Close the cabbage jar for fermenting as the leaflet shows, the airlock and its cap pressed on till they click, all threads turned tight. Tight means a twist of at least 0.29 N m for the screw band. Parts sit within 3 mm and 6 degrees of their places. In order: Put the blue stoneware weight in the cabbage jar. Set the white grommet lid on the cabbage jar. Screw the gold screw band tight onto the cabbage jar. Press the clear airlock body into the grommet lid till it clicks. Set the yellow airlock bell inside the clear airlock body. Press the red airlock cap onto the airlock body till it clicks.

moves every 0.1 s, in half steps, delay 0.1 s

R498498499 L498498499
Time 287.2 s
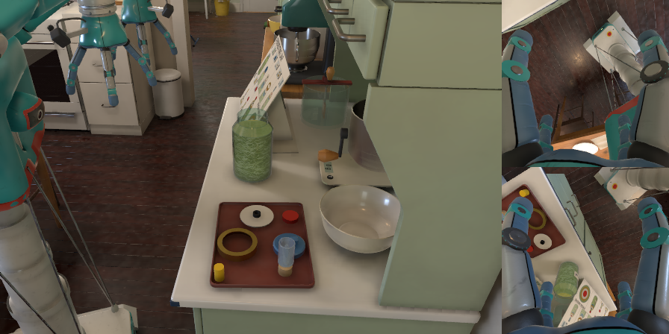C533 R437571429500600501470500596126t500427623i572500623m500572623r428500623e418532360 L436577493500600499530499405126t500573623i573500623m500427623r427500623e389536547

B505500503
B518500511
R503498502 B532501523
L511502508 B543501532
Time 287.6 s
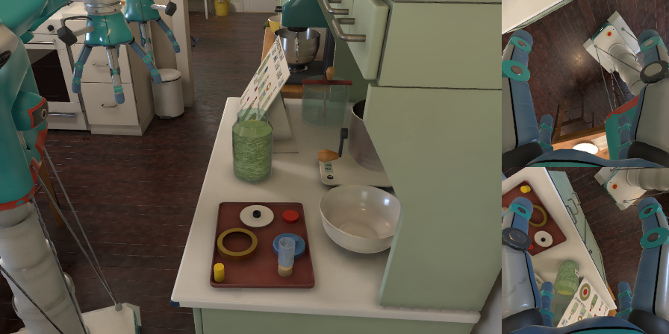C533 R441570432501600501469499595126t500427623i572500623m500572623r428500623e422532362 L439577496500600500531500405126t500573623i573500623m500427623r427500623e392536549

B549501535
R500498500 B548501535
B541503525
B528504513
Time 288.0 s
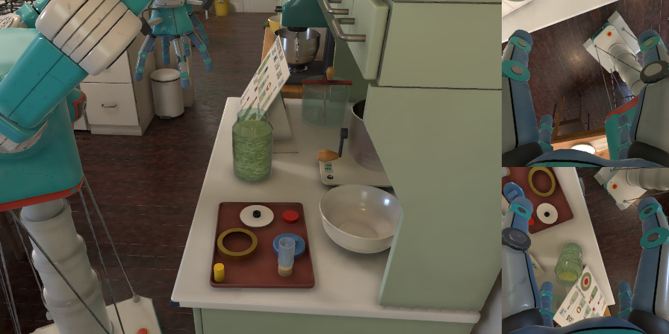C533 R467571453500600500457499590126t500427623i572500623m500572623r428500623e457532381 L457578516499600499543500410126t500573623i573500623m500427623r427500623e402536563

R491496496
hold
hold
hold
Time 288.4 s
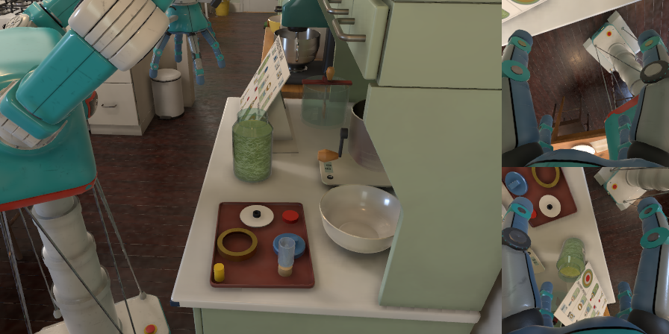C533 R468571452500600501458499591126t500427623i572500623m500572623r428500623e459532382 L458577515500600500542500409126t500573623i573500623m500427623r427500623e405536564

hold
R503498500
hold
hold
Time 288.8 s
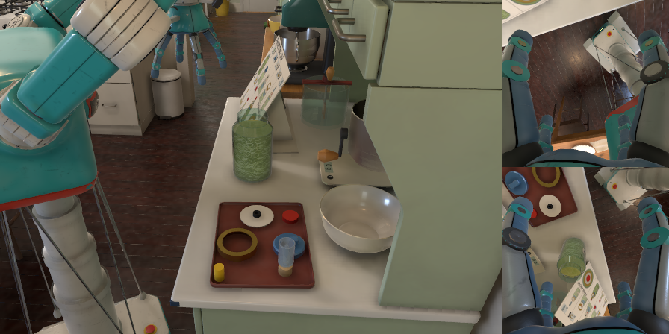C533 R469571452500600501458499591126t500427623i572500623m500572623r428500623e459532382 L459577516500600499542500409126t500573623i573500623m500427623r427500623e405536564

L500498500
hold
R502502497t500505500i495500500m500495500r505500500 L497498500 B500500500
R511514488500494500500t500512500i488500500m500488500r512500500 L492496504
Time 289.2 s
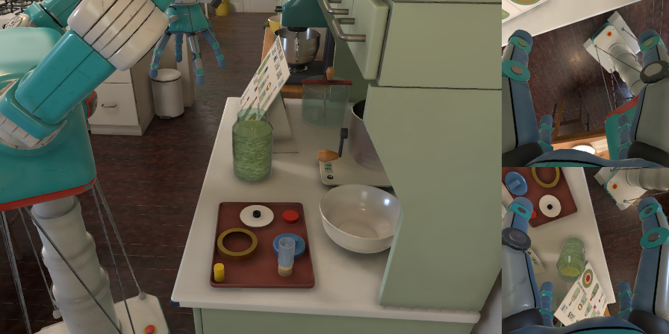C533 R469571453500600500458499591126t500428623i572500623m500572623r428500623e459532382 L459577516499600499542500409126t500573623i573500623m500427623r427500623e405536563

R524528480500490500500t500511500i489500500m500489500r511500500 L490496510
R544548472500488500500t500509499i490500499m500490499r510500499 L494498515
R557562464500486500500t500506499i490500499m500490499r510500499 L495500518
R559566458500486500500t500505500i489500500m500489500r511500500 L490498522
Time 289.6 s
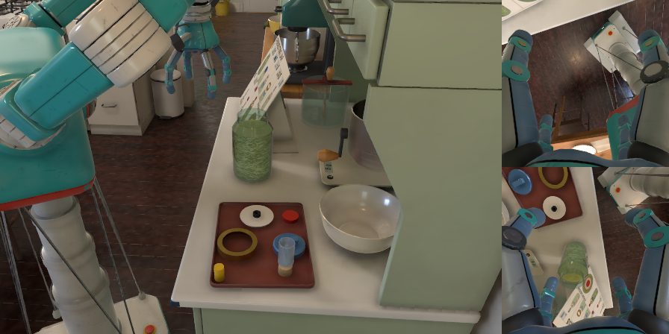C533 R476580448500600500451500587104t500441623i558500623m500558623r442500623e460537378 L458577519500600499542499409126t500573623i573500623m500427623r427500623e404536566

R557568457500484500500t500505500i488500500m500488500r512500500 L484496523
R560570456500484500500t500506500i488500500m500488500r512500500e503532475 L483496527
R564572457500484500500t500508500i488500500m500488500r512500500e502528480 L487498530
R562570460500482497500t500509500i488500500m500488500r512500500 L487498530
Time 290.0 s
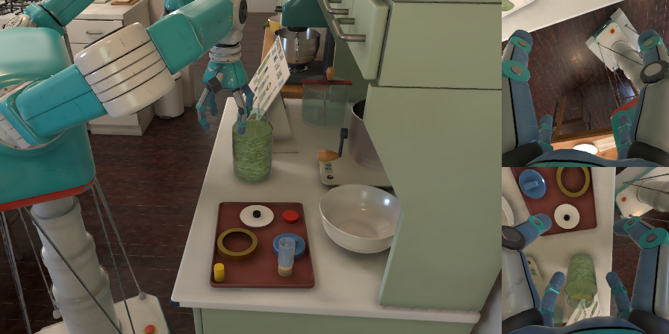C533 R492598438499600500440499580080t500449623i543500623m500543623r457500623e462546371 L455577526500600499542499409126t500573623i573500623m500427623r427500623e400536572

R560572459500482497500t500509500i488500500m500488500r512500500 L485498529
R559574461500484500500t500508500i488500500m500488500r512500500 L487496525
R558576462500484500500t500512500i490500500m500490500r510500500 L490496522
R554580467501484498500t500512500i495500500m500495500r505500500 L490498518
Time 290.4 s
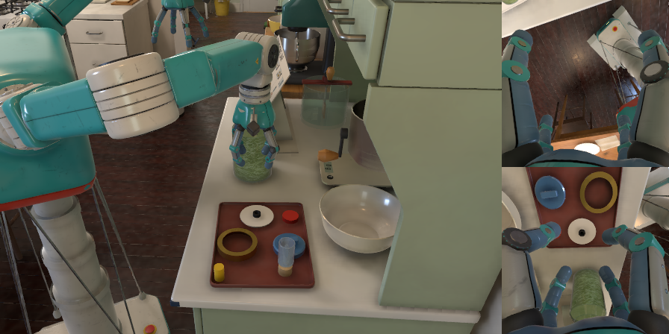C533 R506615429499600500430499571056t500461623i530500623m500530623r470500623e465554370 L453577531500600499542499409126t500573623i573500623m500427623r427500623e397537577

R552584471501486498500t500512500i496500500m500496500r504500500 L491498516
R547586474498488499500t500503499i494500498m500494498r506500498e521530515 L492498511
R545586478498490499500t500512496i479500492m500479492r521500492e522530518 L494496508
R539584483t500502499i497500499m500497499r503500499e520534516 L497496505
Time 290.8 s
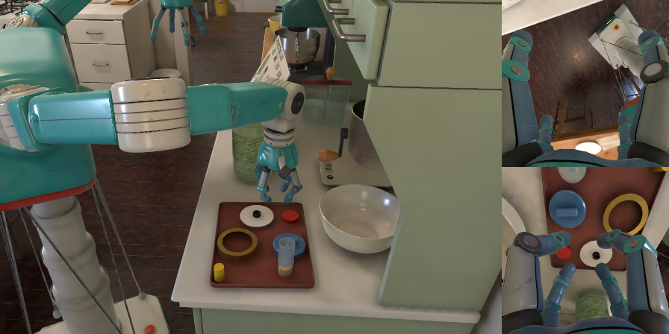C533 R517634424499600500423500564036t500472622i521500621m500521621r479500621e469561372 L451577534500600499542499409126t500573623i573500623m500427623r427500623e395537579

R531578487t500512497i487500495m500487495r513500495e521536519
R520560492t500499502i510500504m500510504r490500504
R512538496t500498502
R504518498
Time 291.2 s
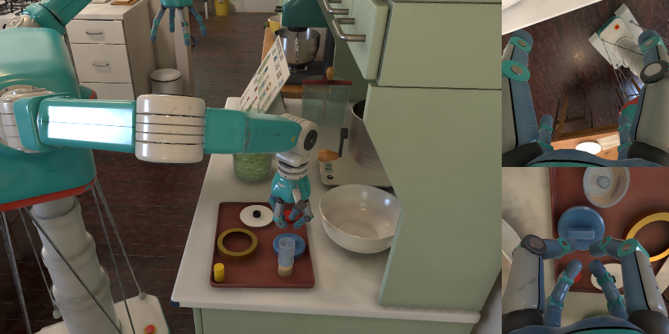C533 R523649422499600500423500564031t500476622i520500622m500520622r480500622e473568376 L451577535500600499542499409126t500573623i573500623m500427623r427500623e395537579

R500502500
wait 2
Ri501500500m500501500r499500500
hold
R497494498
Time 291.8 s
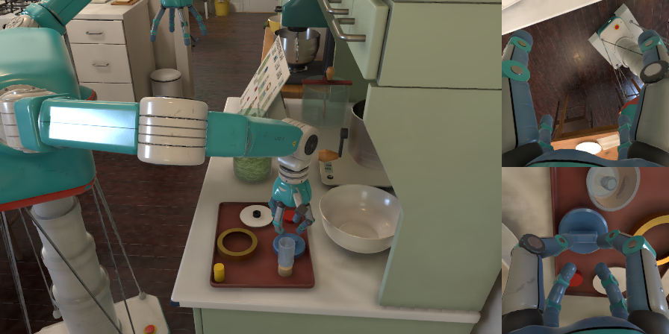C533 R523649422500600500423500564038t500474623i525500623m500525623r475500623e473568376 L451577534500600499542499409126t500573623i573500623m500427623r427500623e395537579

L497496498
hold
hold
R500498500
R500510500 L497496500
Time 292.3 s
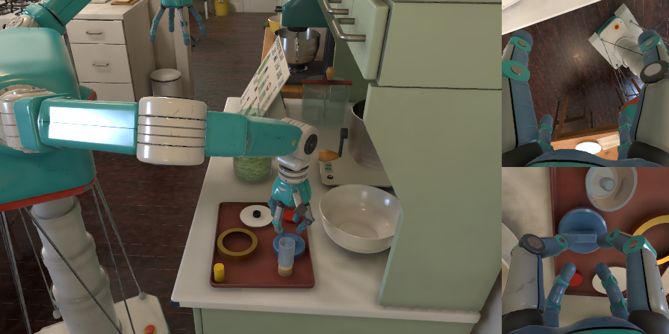C533 R523649422500600500423500564038t500474623i526500623m500526623r474500623e473568376 L451577534500600499542499409126t500573623i573500623m500427623r427500623e395537579

R502524501
R503534500500502500500
R503538500 L498498499
R500532500
